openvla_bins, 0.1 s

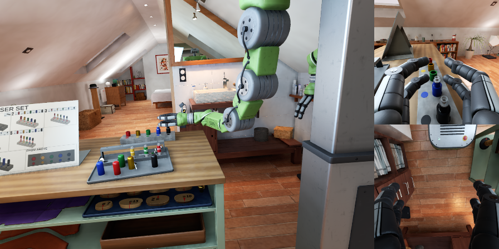R 592 -47 978, 7 97 25, -100 7 -1, 126, tips 18 -74 147, 18 74 147, -18 74 147, -18 -74 147. L -142 -24 1151, -99 4 15, 14 -24 96, 26, tips 18 21 146, 18 -21 146, -18 -21 147, -18 21 147. Base. Camera 369, -7 -96 -25

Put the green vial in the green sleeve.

128 128 128 128 128 128 255 128 128 128 128 128 128 128 128 128 128 128 128 127 125 114 129 123 118 52 128 128 128 128 128 128 128 128 128 128 128 128 128 128 128
